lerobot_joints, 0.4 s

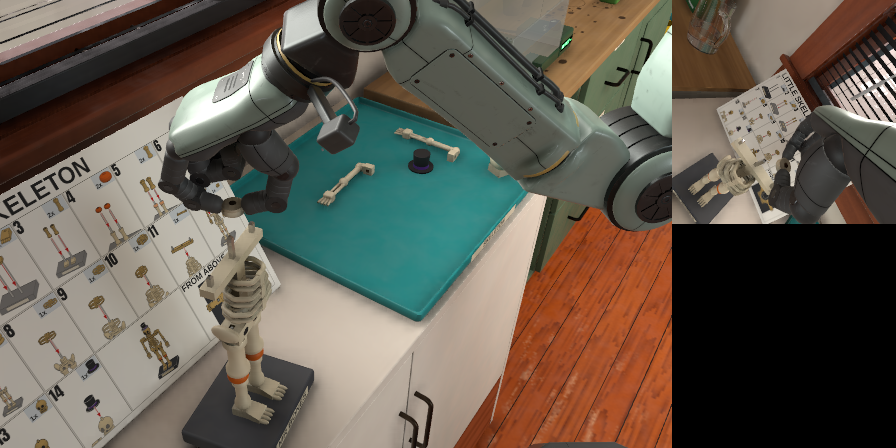R joints -42 14 118 -19 -97 6, 514 309 288, 8 -15 -99, 91 41 1, 7, tips 22 37 128, 24 73 131, 8 54 75, -13 51 68. Torso joints 748. Camera 165 718 694, 38 -68 -63, -87 -49 0
{"j1.pos": -41.7, "j2.pos": 14.0, "j3.pos": 117.7, "j4.pos": -18.5, "j5.pos": -96.6, "j6.pos": 6.4, "grip.pos": 7, "thumb_x.pos": 22.3, "thumb_y.pos": 36.6, "thumb_z.pos": 128.3, "index_x.pos": 24.2, "index_y.pos": 72.7, "index_z.pos": 130.8, "middle_x.pos": 7.9, "middle_y.pos": 53.8, "middle_z.pos": 75.4, "ring_x.pos": -13.5, "ring_y.pos": 51.3, "ring_z.pos": 67.5, "t1.pos": 748.2}

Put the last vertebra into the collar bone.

{"j1.pos": -44.5, "j2.pos": 14.4, "j3.pos": 116.0, "j4.pos": -20.5, "j5.pos": -96.0, "j6.pos": 8.5, "grip.pos": 0, "thumb_x.pos": 22.4, "thumb_y.pos": 39.6, "thumb_z.pos": 126.9, "index_x.pos": 24.9, "index_y.pos": 68.2, "index_z.pos": 129.1, "middle_x.pos": 7.9, "middle_y.pos": 53.0, "middle_z.pos": 76.0, "ring_x.pos": -13.4, "ring_y.pos": 50.5, "ring_z.pos": 68.1, "t1.pos": 748.2}
